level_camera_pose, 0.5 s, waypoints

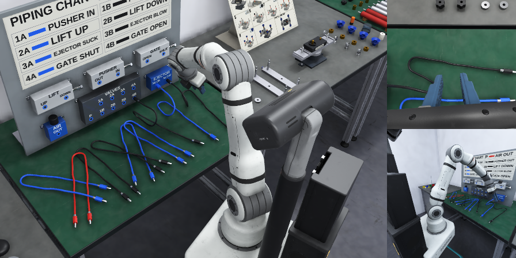R 66 1088 1359, 33 87 36, 74 0 -67, 28. Base. Camera 1222, 3 69 72, 100 -4 0
R517772590533587536574500433028 B500500500

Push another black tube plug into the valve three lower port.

R527776581549587508516500401028
